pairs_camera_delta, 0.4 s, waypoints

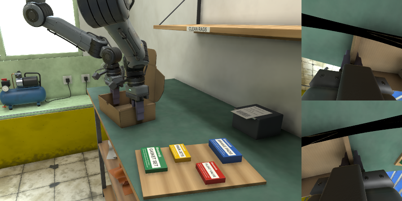R -46 60 890, 7 97 24, 52 17 -84, 15. L -164 1 1075, 2 95 32, 52 27 -81, 13. Base. Camera 378, -1 -95 -32

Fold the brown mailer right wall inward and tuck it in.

R: position x=+4 y=+7 z=-5 rotation rx=-8.6 ry=+1.7 rz=-4.7 grip=-6 | L: position x=-1 y=+2 z=+2 rotation rx=+0.0 ry=+0.0 rz=+0.0 grip=-13 | base forward=+0 left=+0 turn_left=+0.0
